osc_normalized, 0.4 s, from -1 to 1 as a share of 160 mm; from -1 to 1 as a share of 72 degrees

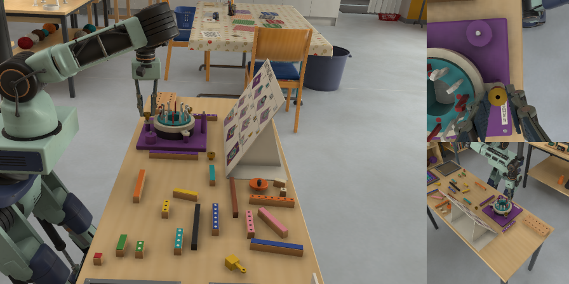R 281 361 100, 0 -1 -100, -98 -21 0, 26. Base. Camera 497 -1003 686, 2 89 -46, 100 0 4

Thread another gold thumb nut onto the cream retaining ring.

[0.001, 0.000, -0.035, 0.000, 0.000, 0.000, 0.74, 0.000, 0.000, 0.000]
